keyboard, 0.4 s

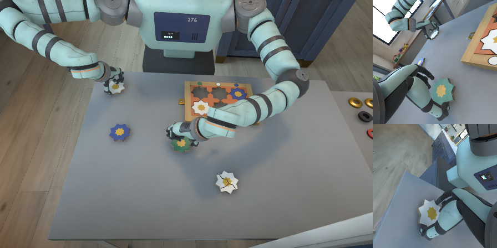R -219 613 570, 0 100 -1, 49 1 87, 37, tips 13 4 102, 13 71 99, 5 37 61. L 27 598 341, 0 100 0, 94 0 -33, 43, tips 13 -2 99, 13 -77 100, 5 -37 62. Base. Camera 1482, 6 83 56, 100 -7 0

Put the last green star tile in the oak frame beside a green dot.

R> x17 thumb 0 5 -1 index 0 -4 -1 middle 0 0 -3
